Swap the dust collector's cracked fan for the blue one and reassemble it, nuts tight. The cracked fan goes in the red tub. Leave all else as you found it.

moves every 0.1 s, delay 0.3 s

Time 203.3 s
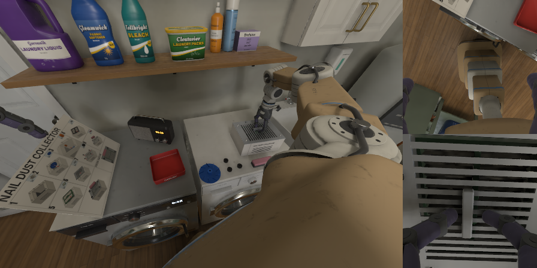C544 R584629396500600500519500402028t500478646i500522647e581542345 L415539280500600500571500571126t500575646i500426647e437477217 E455544

Rt500506500i500495500
Rt500501500i500495500
R500498497t500499499i500495500
Ri500495500
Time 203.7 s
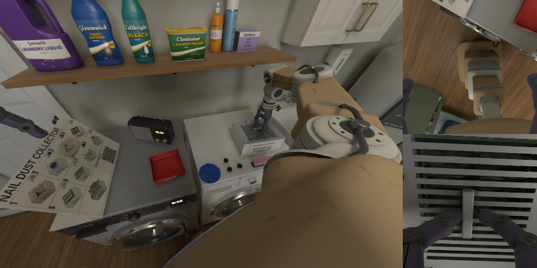C544 R584629396500600500519500402016t500484647i500517647e581542345 L415539280500600500571500571126t500575646i500426647e437477217 E455544

R500498497i500495500
Rt500502499i500498499
Rt500513495i500483491
Rt500525488i500468479
Rt500531482i500459469
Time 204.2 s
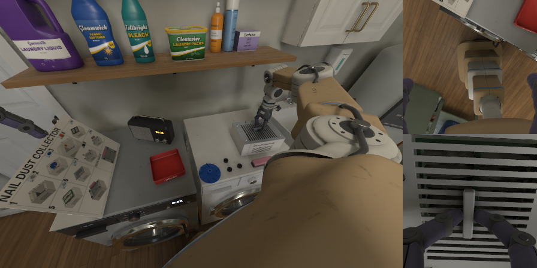C544 R584629396500600500519500402010t500484646i500511647e581542345 L415539280500600500571500571126t500575646i500426647e437477217 E455544

Rt500529483i500460471
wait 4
R500496497
hold
hold
hold
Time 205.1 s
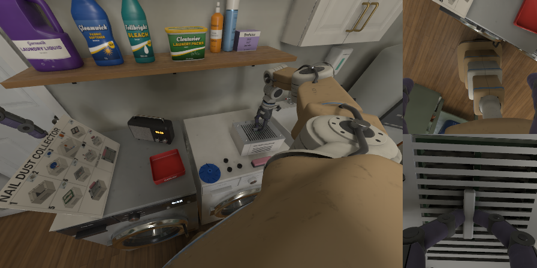C544 R584629396500600500519500402005t500488645i500509646e581542345 L415539280500600500571500571126t500575646i500426647e437477216 E455544

R499490497
R499483497
R499479496
R497478496
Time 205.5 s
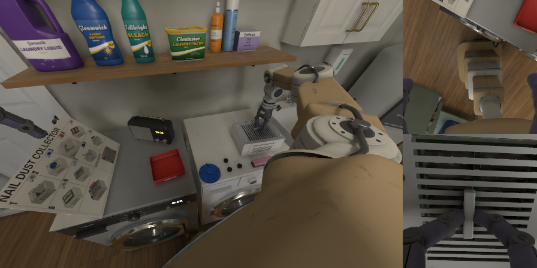C544 R584629396500600500519500402005t500488645i500509646e581542345 L415539280500600500571500571126t500575646i500426647e437477216 E455544

R483477496
R467478495
R456480494
R452483493
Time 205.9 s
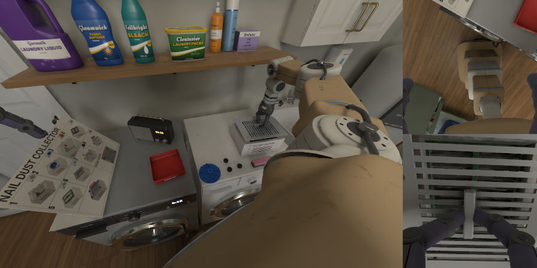C544 R583621396500600500518500402005t500488645i500509646e582539344 L415539280500600500571500571126t500575646i500426647e437477216 E455544

R452485493
R452486493
R451487494e474487509
R451488494500499501500e470484509
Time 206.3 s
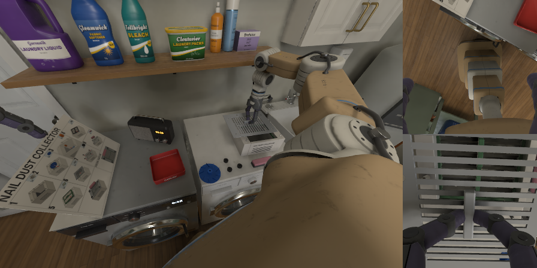C544 R564614394500600500518500402005t500488645i500509646e581534345 L415539280500600500571500571126t500575646i500426647e437477216 E455544

R451489494e469487508
R451492493e466492508
R454502493
R456513494
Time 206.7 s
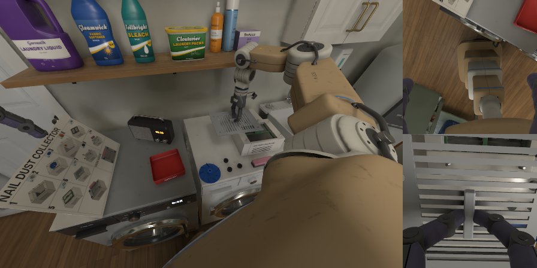C544 R543609393500600500519500402005t500488645i500509646e572529348 L416539280500600500571500571126t500575646i500426647e437477216 E455544

R468528495
R480540497
R489545498
R493547498
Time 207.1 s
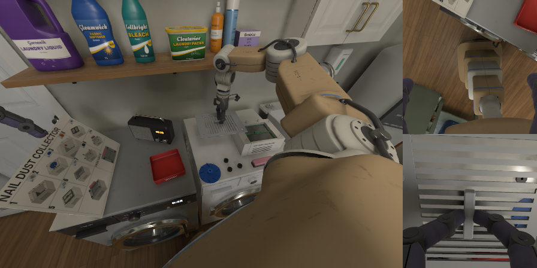C544 R524613391500600500519500402005t500488645i500509646e558527351 L416539280500600500571500571126t500575646i500426647e437477216 E455544

R496547498
R498546498
R499542498
R499536498
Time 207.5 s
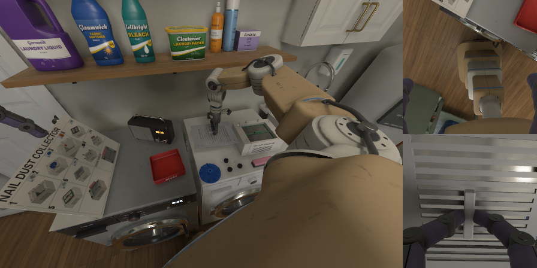C544 R518634390500600500519500402005t500488645i500509646e550538352 L416539280500600500571500571126t500575646i500426647e437476216 E455544

R500525499
R502515499
R502506498
R501500498
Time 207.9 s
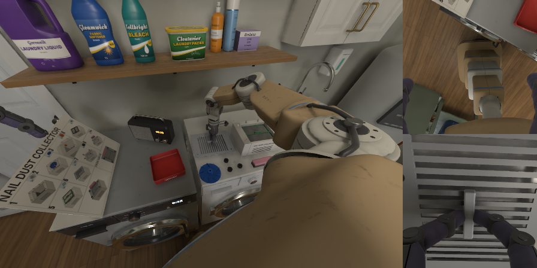C544 R517652390500600499519500402005t500488645i500509646e543550351 L416539280500600500571500571126t500575646i500426647e438476216 E455544

hold
hold
hold
hold
hold
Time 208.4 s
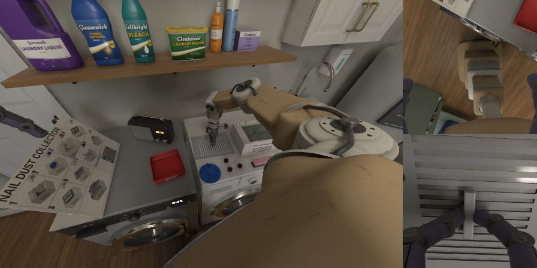C544 R518656391500600500519500402005t500488645i500509646e542554351 L416539280500600500571500571126t500575646i500426647e438476216 E455544

R501497499
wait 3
R500498498t500515493i500477488
Rt500501500i500499500
Rt500498500i500502500
Rt500496500i500504500
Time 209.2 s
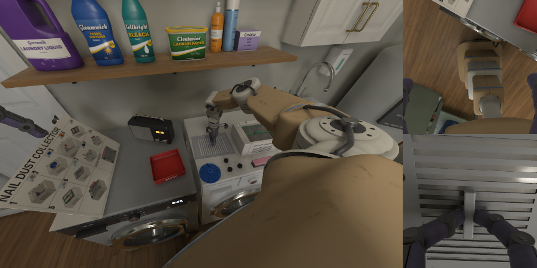C544 R518656391500600500519500402005t500488645i500509646e541554351 L416539280500600500571500571126t500575646i500426647e438476216 E455544

Rt500491500i500510500
Rt500490500i500512500
Rt500495500i500509500
Rt500499500i500504500
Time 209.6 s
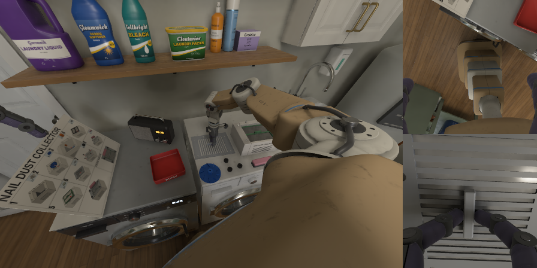C544 R518656391500600500519500402012t500484645i500513646e541554351 L416539280500600500571500571126t500575646i500426647e438477217 E455544

hold
hold
R501491498
R501480498
R506469498
